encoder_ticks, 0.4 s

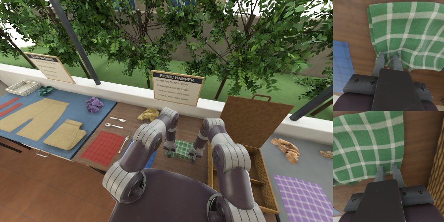R joints -14 67 30 82 -9 1 24, 392 -106 16, 0 0 -100, -1 -100 0, 24. L joints -17 71 21 88 18 -1 -2, 389 92 16, 0 0 -100, -1 -100 0, 25. Torso joints 875. Base. Head 15 48. Camera 18 20 950, 64 17 -74, 26 -97 0
1887,2805,2388,2984,1941,2060,2321,24,1860,2853,2291,3050,2258,2042,2023,25,875,0,0,2048,2219,2595

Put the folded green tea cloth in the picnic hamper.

1898,2806,2392,2983,1936,2057,2316,37,1871,2854,2296,3046,2251,2041,2018,37,875,0,0,2048,2218,2595
